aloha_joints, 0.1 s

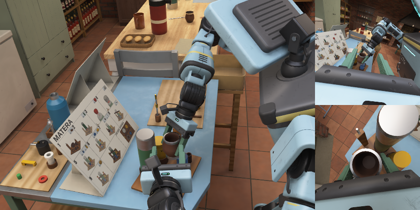R joints 136 16 -113 113 -102 47 55, 460 49 180, 31 38 -87, 76 -64 0, 71. L joints 42 52 17 117 -49 75 -36, 407 281 384, 20 -98 -7, -98 -21 5, 57. Torso joints 430. Base. Camera 254 812 909, 25 -78 -57, -96 -25 -8
[0.741, 0.903, 0.298, 2.037, -0.855, 1.303, -0.634, 0.52, 2.366, 0.275, -1.973, 1.969, -1.776, 0.817, 0.951, 0.65, 0.430, 0.000, 0.000, 0.000]

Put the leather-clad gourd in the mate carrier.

[0.740, 0.903, 0.299, 2.037, -0.854, 1.302, -0.634, 0.52, 2.276, 0.214, -2.024, 1.937, -1.936, 0.787, 1.066, 0.54, 0.430, 0.000, 0.000, 0.000]
